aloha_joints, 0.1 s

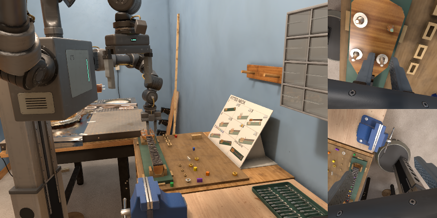R joints 153 39 -125 130 -67 41 -141, 381 -280 1342, 0 0 -100, -70 -72 0, 110. L joints 89 57 -123 126 -62 -20 76, 358 367 973, 0 0 -100, 98 21 0, 28. Torso joints 905. Base. Camera 502 -921 1417, -5 97 -23, 100 4 -4
[1.553, 0.998, -2.151, 2.193, -1.074, -0.344, 1.325, 0.25, 2.664, 0.684, -2.182, 2.269, -1.174, 0.714, -2.469, 1.00, 0.905, 0.000, 0.000, 0.000]

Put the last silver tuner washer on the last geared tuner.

[1.580, 1.005, -2.144, 2.220, -1.100, -0.329, 1.350, 0.32, 2.665, 0.685, -2.182, 2.271, -1.174, 0.714, -2.469, 1.00, 0.905, 0.000, 0.000, 0.000]
